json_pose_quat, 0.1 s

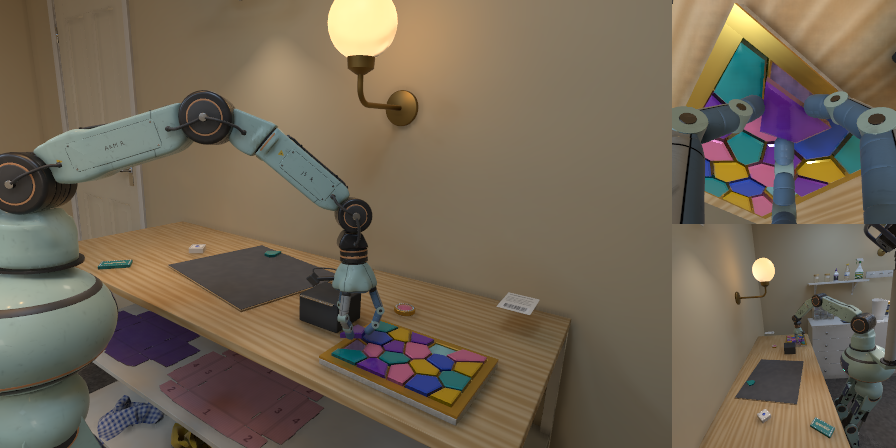R 383 -530 61, -6 -11 -99, 99 12 -8, 37, tips 0 -26 146, 23 14 146, -23 13 146. Base. Camera -329 -978 493, 79 57 -23, 59 -81 2
{"arm": {"position": [0.383, -0.530, 0.061], "rotation": [0.014, 0.662, 0.747, -0.063], "gripper": 0.037, "thumb": [0.000, -0.026, 0.146], "index": [0.023, 0.014, 0.146], "middle": [-0.023, 0.013, 0.146]}, "base": [0.000, 0.000, 0.000]}

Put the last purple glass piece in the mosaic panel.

{"arm": {"position": [0.383, -0.530, 0.055], "rotation": [0.018, 0.658, 0.749, -0.074], "gripper": 0.022, "thumb": [0.000, -0.019, 0.144], "index": [0.012, 0.008, 0.142], "middle": [-0.012, 0.009, 0.142]}}
